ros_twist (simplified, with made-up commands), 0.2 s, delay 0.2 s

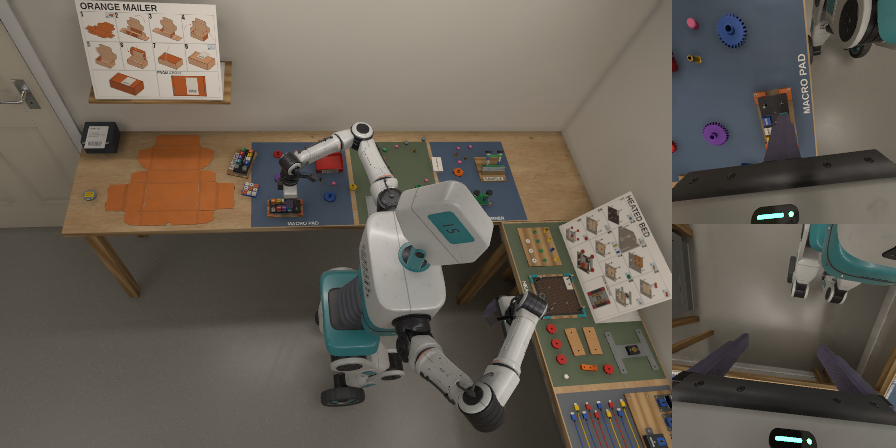R 303 -217 1064, 0 0 -100, 0 100 0, 128. L -281 404 860, 1 0 -100, -1 -100 0, 0. Base. Camera -340 -582 2394, 13 50 -86, 99 -9 10

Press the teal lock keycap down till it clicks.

right_twist: {linear: {x: 0.000, y: 0.000, z: 0.000}, angular: {x: 0.00, y: 0.00, z: 0.00}}
right_gripper: {position: 0.128}
left_twist: {linear: {x: -0.001, y: 0.000, z: -0.021}, angular: {x: 0.00, y: 0.00, z: 0.00}}
left_gripper: {position: 0.000}
cmd_vel: {linear: {x: 0.000, y: 0.000}, angular: {z: 0.00}}
